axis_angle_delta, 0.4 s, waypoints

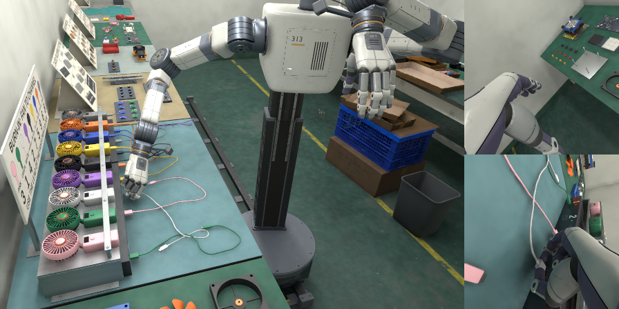R 345 -595 16, 16 -51 -85, 94 33 -2, 4, tips 18 33 106, 19 59 108, 6 45 62, -10 43 56, -22 42 51. L 607 -16 498, 0 0 -100, -100 0 0, 96, tips 15 12 123, 21 -106 124, 4 -106 125, -13 -107 122, -28 -104 102. Base. Camera 1285 -321 791, -84 6 -54, 4 100 5

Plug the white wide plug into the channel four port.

right position: 0.1 -0.3 0.0; rotation: -0.64 -0.27 -0.71 1.4; gripper: 0.0; thumb: 0.0 0.8 -0.4; index: 0.1 -0.9 -0.5; middle: 0.0 -0.1 0.1; ring: 0.0 -0.1 0.0; little: 0.0 0.0 0.0
left position: 0.0 0.0 0.0
base: 0.0 0.0 0.0
